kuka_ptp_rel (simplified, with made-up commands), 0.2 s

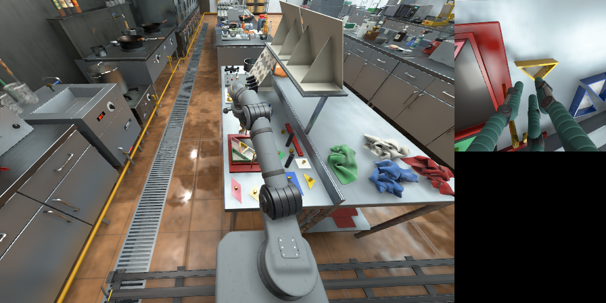R joints 1 -13 57 46 -39 73 51, 797 35 894, 32 -22 -92, 78 62 13, 26. Torso joints 680. Base. Camera 19 167 1511, 66 -2 -75, -3 -100 0

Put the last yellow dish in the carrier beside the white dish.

PTP_REL {A1 0.08, A2 -0.14, A3 0.04, A4 0.35, A5 0.04, A6 -0.43, A7 0.35}
